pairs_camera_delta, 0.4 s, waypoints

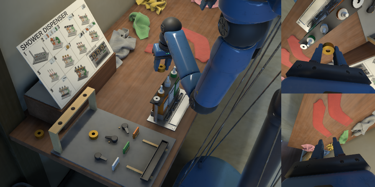R 307 -412 1529, -17 36 92, -92 27 -28, 32. L 88 -115 1400, -12 61 78, -96 12 -24, 37. Base. Camera 1910, 1 -71 -71

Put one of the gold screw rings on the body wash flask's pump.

R: position x=+0 y=+0 z=+0 rotation rx=-0.1 ry=+0.1 rz=+0.0 | L: position x=+58 y=-27 z=+5 rotation rx=+4.0 ry=+3.2 rz=-1.1 grip=-10 | base forward=+0 left=+0 turn_left=+0.0
